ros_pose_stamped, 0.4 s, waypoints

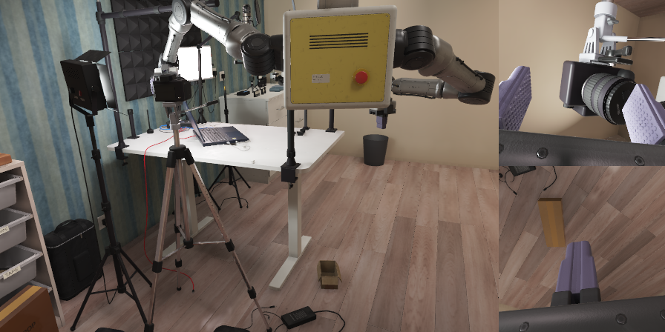R 416 -233 918, 0 0 -100, 46 -89 0, 0. L 290 650 1117, -84 -19 -51, 22 -98 2, 94. Base. Camera -1171 93 1288, 93 15 -33, 14 -99 -4
right_pose: {position: {x: 0.4164, y: -0.2325, z: 0.9182}, orientation: {x: 0.972, y: 0.234, z: 0.000, w: 0.000}}
right_gripper: {position: 0.0000}
left_pose: {position: {x: 0.2897, y: 0.6503, z: 1.1174}, orientation: {x: 0.864, y: 0.090, z: -0.491, w: 0.060}}
left_gripper: {position: 0.0939}
base: {forward: 0.0000, left: 0.0000, turn_left: 0.000}

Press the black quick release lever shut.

right_pose: {position: {x: 0.4164, y: -0.2326, z: 0.9182}, orientation: {x: 0.972, y: 0.234, z: 0.000, w: 0.000}}
left_pose: {position: {x: 0.2913, y: 0.6371, z: 1.0920}, orientation: {x: 0.817, y: 0.100, z: -0.563, w: 0.069}}
base: {forward: 0.0000, left: -0.0001, turn_left: 0.000}
